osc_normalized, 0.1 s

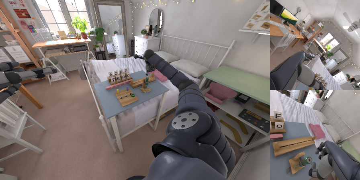R 513 -649 192, 0 0 -100, 37 -93 0, 17, tips 17 25 106, 17 69 108, 6 44 74, -10 40 66, -21 39 60. L 421 -32 490, 48 -87 -11, -88 -48 3, 96, tips 15 12 123, 21 -106 124, 4 -106 125, -13 -107 122, -28 -104 102. Camera 109 -62 586, 54 -56 -64, -72 -69 0

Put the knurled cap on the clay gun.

[0.000, 0.000, 0.000, 0.000, 0.000, 0.000, 0.51, 0.000, -0.031, 0.050, -0.012, 0.044, 0.056, 0.000, 0.000, 0.000, 0.000, 0.000, 0.000, 0.000, 0.000, 0.000, 0.000, 0.000, 0.000, 0.000, 0.000, 0.000, -1.00, 0.000, 0.000, 0.000, 0.000, 0.000, 0.000, 0.000, 0.000, 0.000, 0.000, 0.000, 0.000, 0.000, 0.000, 0.000]
